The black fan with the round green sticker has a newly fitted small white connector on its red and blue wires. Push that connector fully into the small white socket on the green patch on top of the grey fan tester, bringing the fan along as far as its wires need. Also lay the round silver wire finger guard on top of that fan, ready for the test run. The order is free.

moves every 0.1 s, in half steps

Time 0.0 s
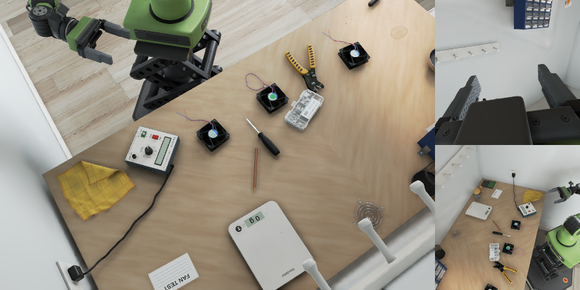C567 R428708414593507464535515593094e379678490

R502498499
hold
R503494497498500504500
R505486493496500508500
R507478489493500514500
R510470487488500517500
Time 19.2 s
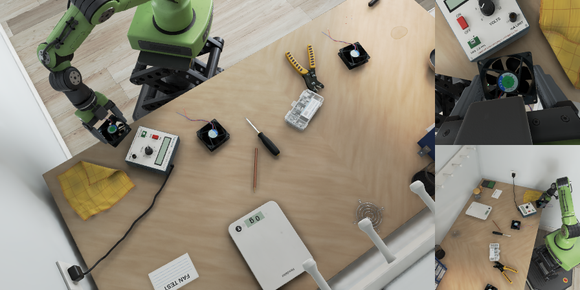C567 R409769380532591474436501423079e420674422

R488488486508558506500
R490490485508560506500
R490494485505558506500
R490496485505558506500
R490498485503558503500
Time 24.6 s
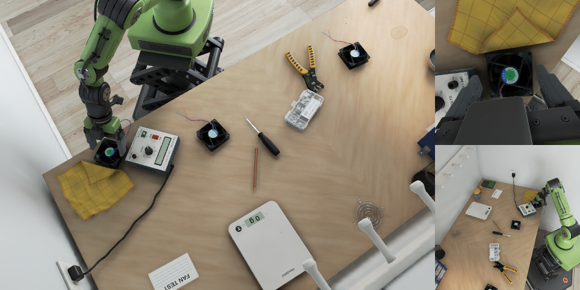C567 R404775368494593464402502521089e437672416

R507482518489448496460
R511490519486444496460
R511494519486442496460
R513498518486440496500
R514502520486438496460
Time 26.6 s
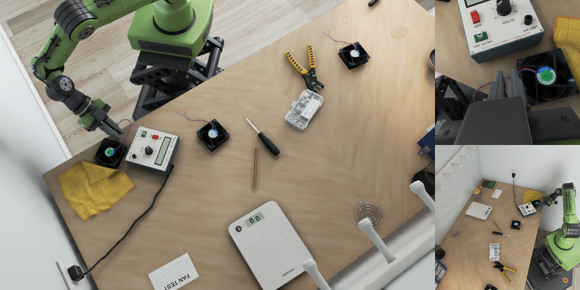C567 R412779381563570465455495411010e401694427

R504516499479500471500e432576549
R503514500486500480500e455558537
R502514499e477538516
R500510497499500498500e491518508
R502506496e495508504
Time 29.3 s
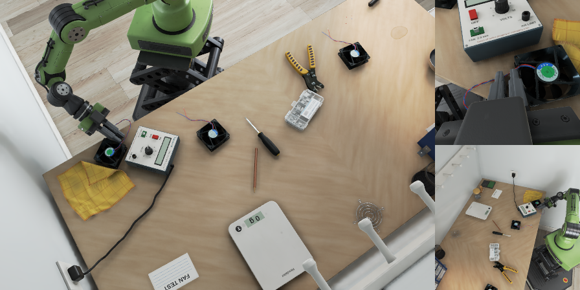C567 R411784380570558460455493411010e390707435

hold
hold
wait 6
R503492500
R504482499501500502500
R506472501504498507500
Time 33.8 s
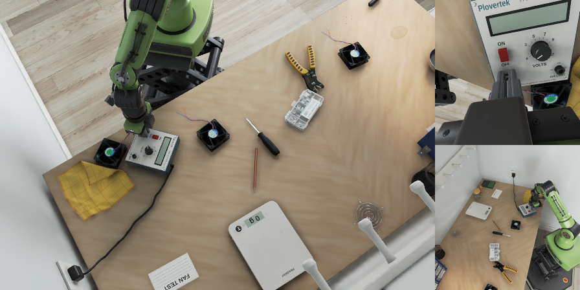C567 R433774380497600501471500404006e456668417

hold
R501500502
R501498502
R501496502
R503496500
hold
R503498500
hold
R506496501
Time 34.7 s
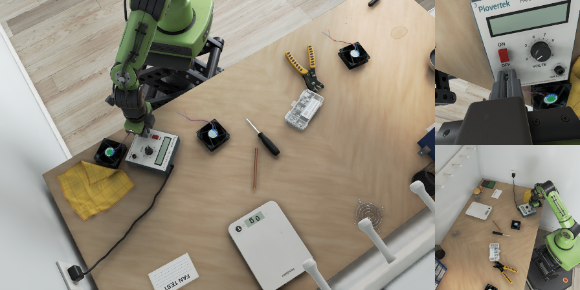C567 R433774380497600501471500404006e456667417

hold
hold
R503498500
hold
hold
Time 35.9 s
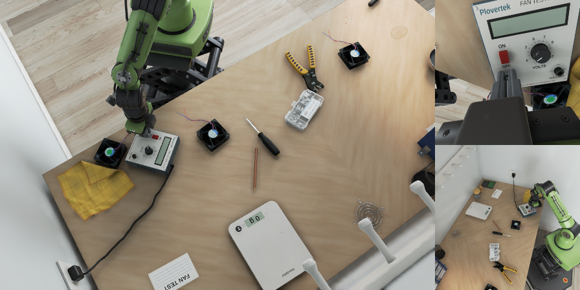C567 R434774380496600501471500404006e457667417

hold
hold
R501492502
R501486502
hold
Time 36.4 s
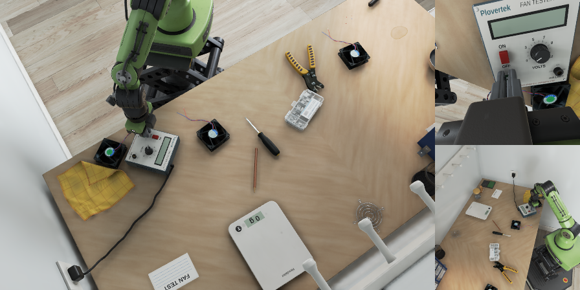C567 R434773380497600501471500404006e457667418

R498492501502502499500
R501496502502502493500
R503498500501500489500
R506498501500500484500
R506498501500500484500
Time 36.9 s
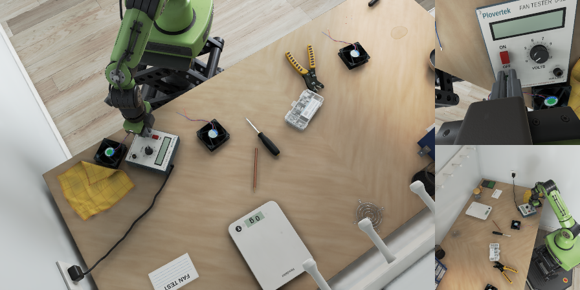C567 R435772380504600502470503405006e453667418

hold
R503498500502500496500
hold
R501498502500500500490
R500498503
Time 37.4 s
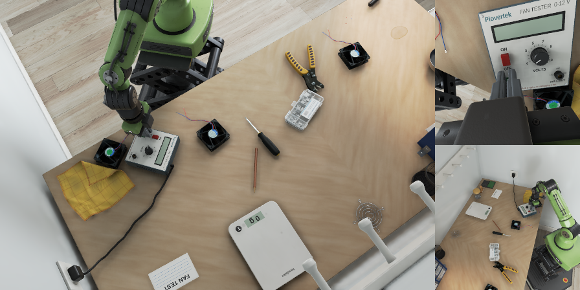C567 R435772380508600503470505405006e450667417

hold
R498498501
hold
hold
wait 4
R501498502497500497500
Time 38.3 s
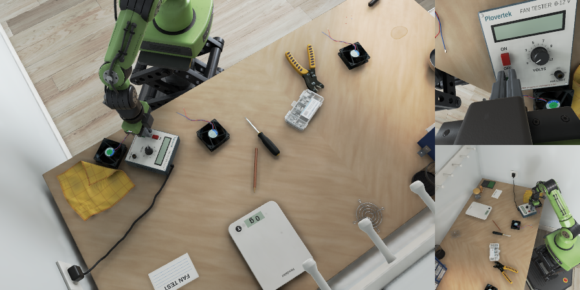C567 R435772380508600502471505405005e450667417

R501498502498500494500
R498498501498500491500
hold
R500500503
R501502502499500498500
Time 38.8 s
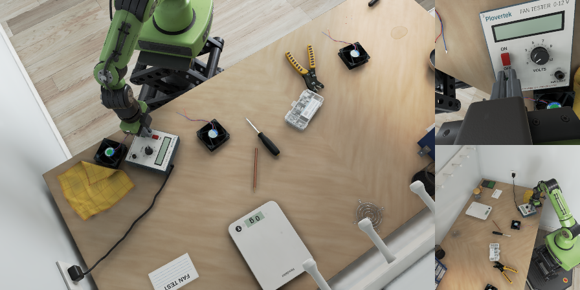C567 R435772380513599501471505404005e448668417

R501502502
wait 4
R500502500
hold
hold
R499502498
hold
hold
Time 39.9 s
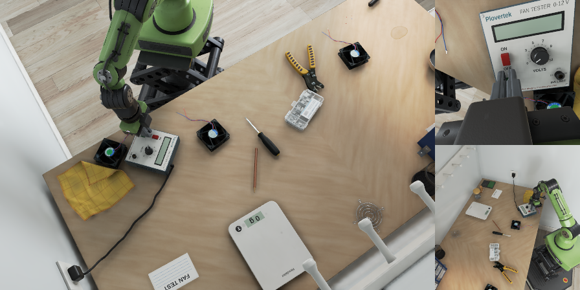C567 R435772380513599501471505404005e447668417

R497502500
hold
R496502498
hold
hold
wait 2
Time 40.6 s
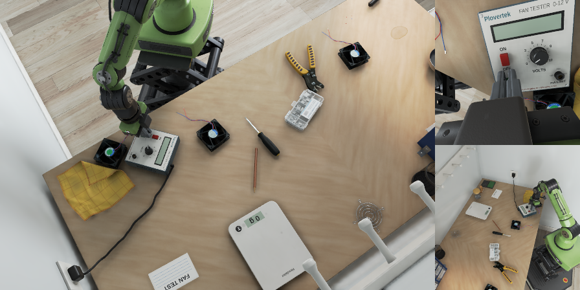C567 R435773379514599501471505404005e447668417

R497500500498500507505
R498500501498500510500
R500500503496500511500
R501500502496500511500
R503502503
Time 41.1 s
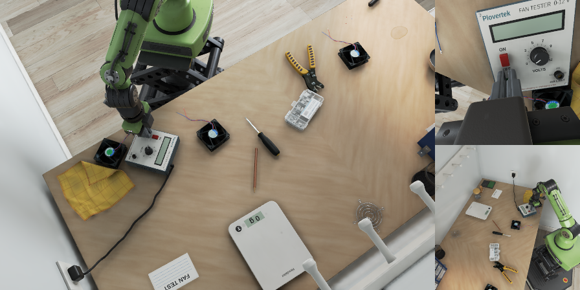C567 R435773379506600499471501404005e452667417

hold
R501502502
hold
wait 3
R501502502500500500490
hold
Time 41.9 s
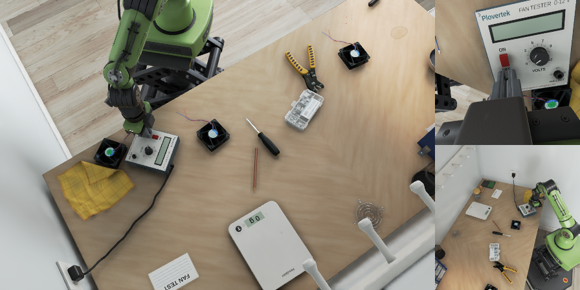C567 R435774379505600498470500404005e453667417

R503506503
R503508503
R503510503
R503512503
R503514503
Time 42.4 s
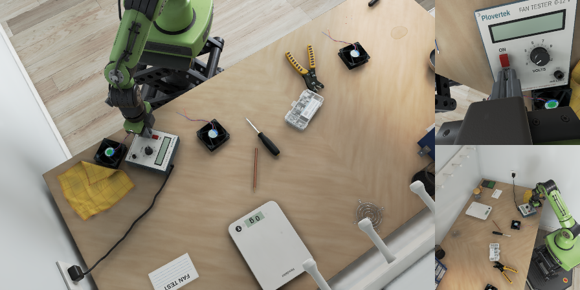C567 R435774379504600498470499404005e453667417

R503516503
hold
hold
hold
R503512503
R503508503
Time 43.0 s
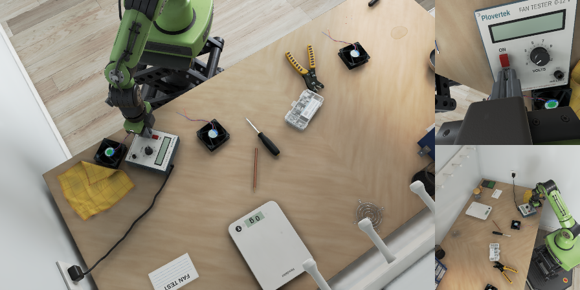C567 R435774379504600498470499404005e453667417

R501502502
R501498502
R501496502
hold
hold
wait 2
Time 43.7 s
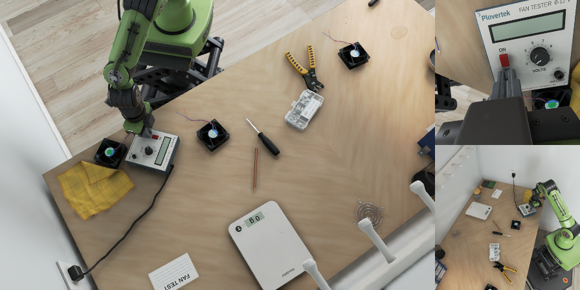C567 R435774379505600498470500404005e453667417

R501496502500500500512
hold
R501498502
hold
hold
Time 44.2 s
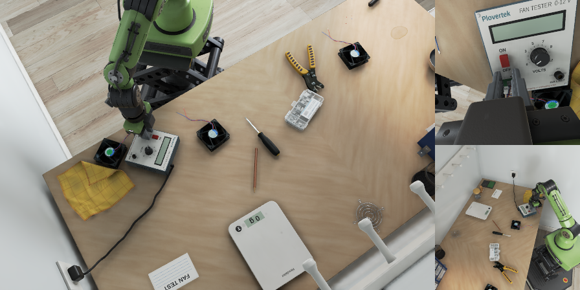C567 R435774379505600498471500404017e453667417

R500496503
R501490502
R504484502
R510474500
R513466497
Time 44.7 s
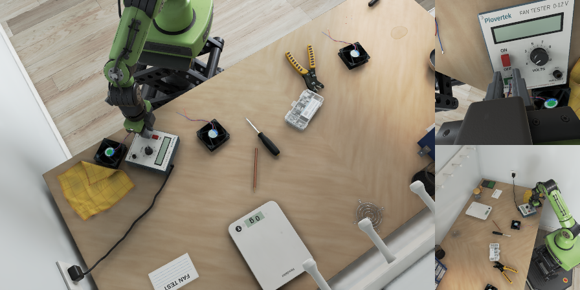C567 R436771379505600498471500404017e453665419

R515468496
R512476498
hold
hold
R500498500
hold
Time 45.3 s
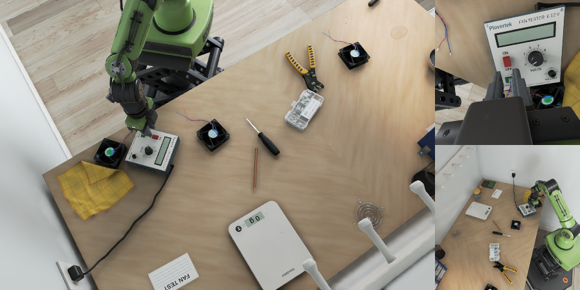C567 R438766379505600498471500404017e455663421

R506496501499502498511
R534484497498506494500
R569470495497510490500
R590466498496514485500
R598472505494516484500
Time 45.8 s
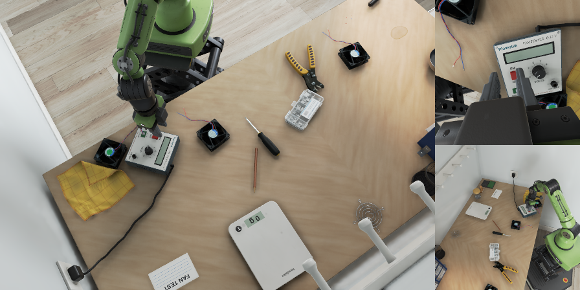C567 R447763378510599496466500406028e457659424

R605482514490520482500
R616490523486524477500
R621496530485526476500
R618502532485528476500
R615508532485528476500
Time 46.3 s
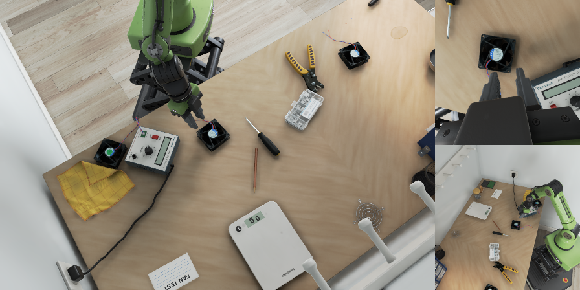C567 R476760382525595483447499415028e464653432

R606514531485526476500
R598520530485524479500
R591526528485522482500
R583534525484520484500
R576538523483522486500
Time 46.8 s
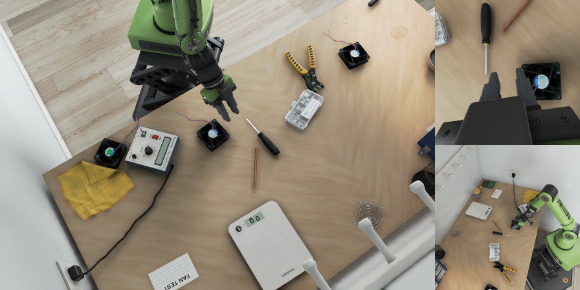C567 R505767390537585462428500430028e477656432

R572540524483522486500
R566536523484520484500
R541520515490512491500
R515504506
R499496498499500498500
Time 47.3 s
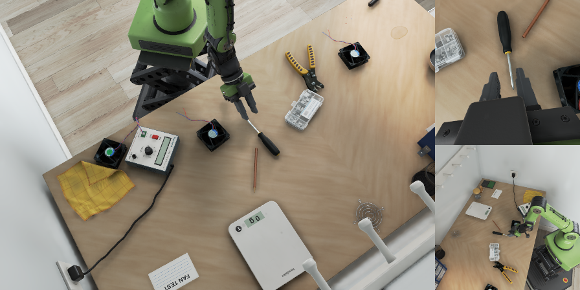C567 R518774394538577448419500441028e495665434

hold
hold
hold
R498498501
hold
R496498501
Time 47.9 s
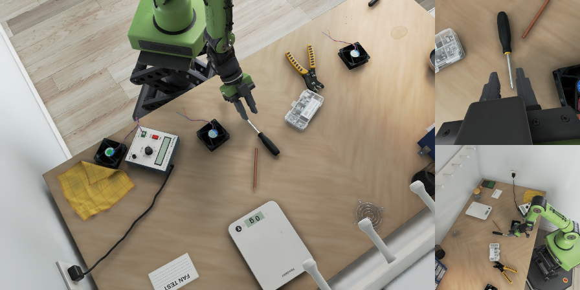C567 R518774394538577448420500440028e495665433

hold
hold
hold
R499510498491500492500
R500522497480502485490
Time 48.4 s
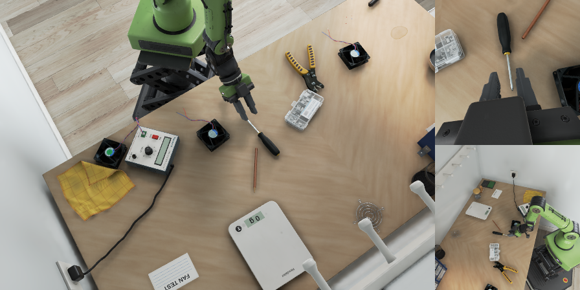C567 R518776394541573445420500441028e495666431

R497530497476502484500
R499528498477502482500
R496522498484502487500
R499516498489500493500
R501514502493498495500e438542445
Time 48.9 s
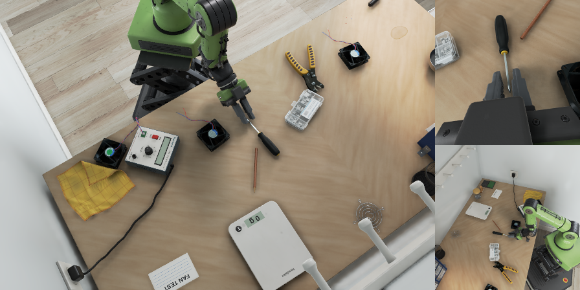C567 R518782393547560435419499441018e493683418

R500510500493500495500e420542441
R500502497e444528464
Re480512488
hold
hold
